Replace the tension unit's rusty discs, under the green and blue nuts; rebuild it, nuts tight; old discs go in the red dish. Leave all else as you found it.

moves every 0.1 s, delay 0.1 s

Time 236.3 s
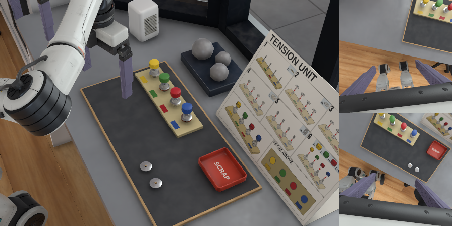C547 R466695460501600500575499433128e450638387 L412699518500600500575500433128e352642562

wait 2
R501500499500501500500
R503500498501502500500
R504500496502503501500
R505500494502504501500e498506493
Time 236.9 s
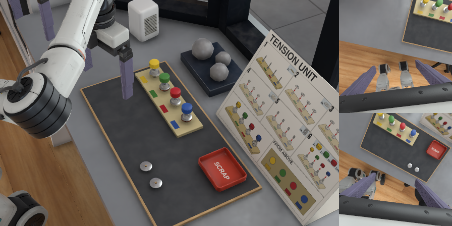C547 R467694459500600501573501431128e450640386 L412699518500600500575500433128e352642562

R507501493502504501500e497506492
R507501493503505501500e497510490
R508503492504506502500e498514490
R508504492504506503500e498515490
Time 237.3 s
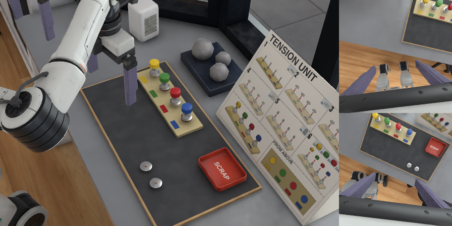C547 R470695455498600506567506426128e449644382 L412699518500600500575500433128e352642562

R508505493504506503500e499517491
R508506495504506504500e501519493
R507508496504506504500e502521495
R506509499505505504500e503523497
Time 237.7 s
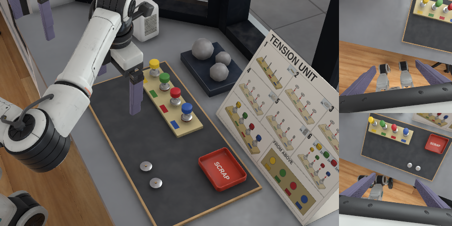C547 R474698453493599514559515421128e449653378 L412699518500600500575500433128e352642562

R504510502505504505500e504523499
R503511505504503505500e506524502
R503511509504501505500e509524506
R502510513504500505500e510524510
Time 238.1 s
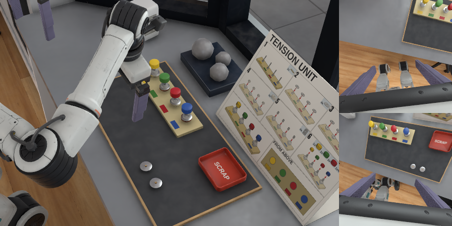C547 R476702456486597522554526420128e452664379 L412699518500600500575500433128e352642562

R500509516503499504500e511522514 Le500500500
R499509519502498504500e513519516
R499506523501497503500e514516520
R498504524500496502500e514510522
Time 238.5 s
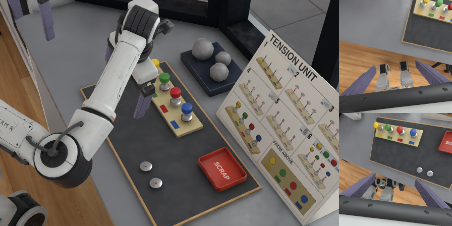C547 R475706464479595525555532423128e458673387 L412699518500600500575500433128e353642562

R498501525500495500500e513506523
R498498525499495499500e513503525
R498497525498495498500e513500528
R498495524498495497500e511495525
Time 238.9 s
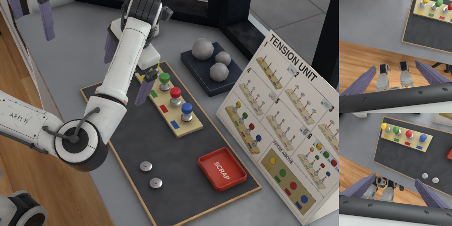C547 R475706475478595521561530426128e464674399 L412699518500600500575500433128e353642562

R498493522497495496500e510490525
R499491520496495495500e509488525
R500490518496495495500e507486523 Le500499500
R501490515496496494500e505485520 Le500499500
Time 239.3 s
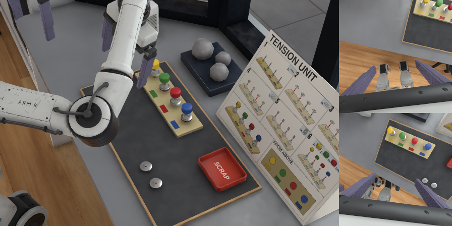C547 R474702484483598514568521430128e468669410 L412699518500600500575500433128e353642562

R502490512496497494500e503484517
R502491510495497494500e502485515
R503491508495497494500e501484514
R503492506496498494500e500485511
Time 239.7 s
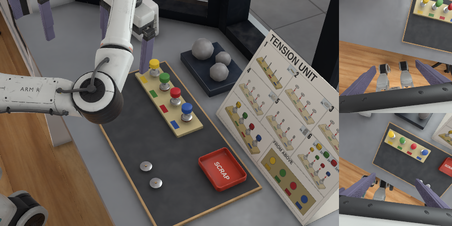C547 R475698489492600506573510432128e469662418 L412699518500600500575500433128e352642562

R503493504497498494500e500488510
R503494503497499495500e500491508
R502495502498499497500e500493507
R502497501498500498500e500496505
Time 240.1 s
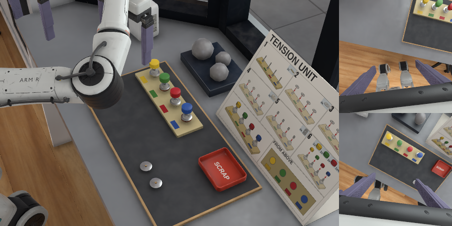C547 R476695490499600501575501434128e469658421 L412699518500600500575500433128e353642562

R501498501e500497503
Re500499501
hold
hold
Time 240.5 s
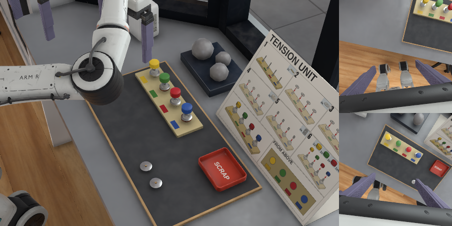C547 R477695490500600500574500433128e469657422 L412699518500600500575500433128e352642562

hold
B500500498
B500500492
B500500482
B500500470
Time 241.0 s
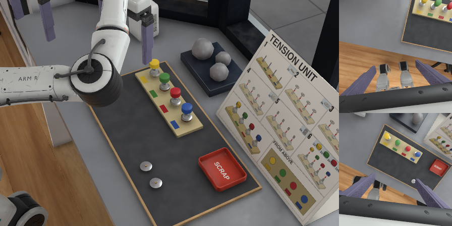C547 R477694487500600500573500431128e468657419 L413699516500600500573500431128e355642562

R501500498 B500500460
L501500499 B500500451
B500500443
L500500499 B500500436
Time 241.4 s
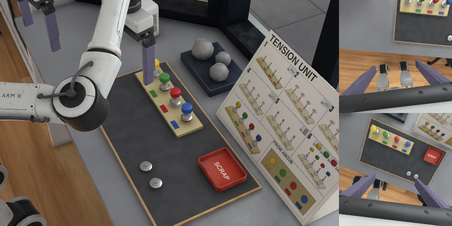C547 R480695465500600500562500421128e460657400 L421699504500600500562500421128e370642558

B500500431
B500500427
R500500499 B500500425
B500500424
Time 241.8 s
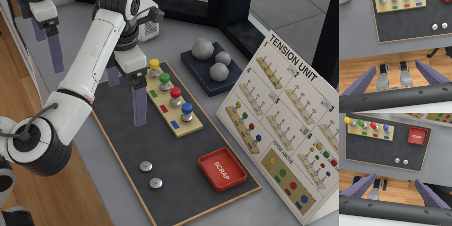C547 R478695434500600500542500409128e444657374 L429699484500600500543500410128e392642549

B500500424
B500500427
B500500431
B500500436
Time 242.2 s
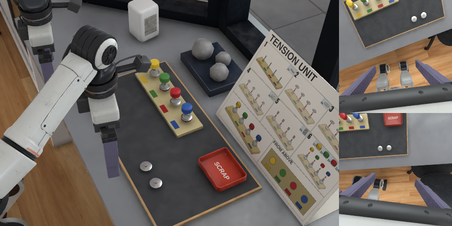C547 R468695403500600500521500402128e422657352 L432699463500600500521500402128e411642534

R500500501 B500500443
B500500451
B500500460
B500500470
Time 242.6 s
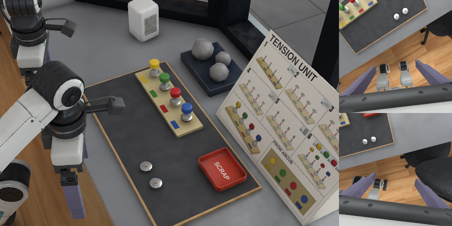C547 R458695383500600500505500400128e404657341 L432699448500600500505500400128e421642522

R500500501 L500500501 B500500481
B500500491
R501500502 B506500494
R501500501 B520500488
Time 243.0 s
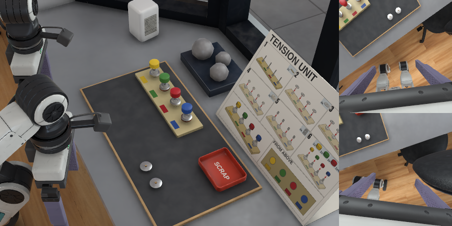C547 R455694379500600500501500400128e400657339 L432699445500600500501500400128e425642519

L502501500 B535499478
R502502498 B547499470
B554498466
B554498465
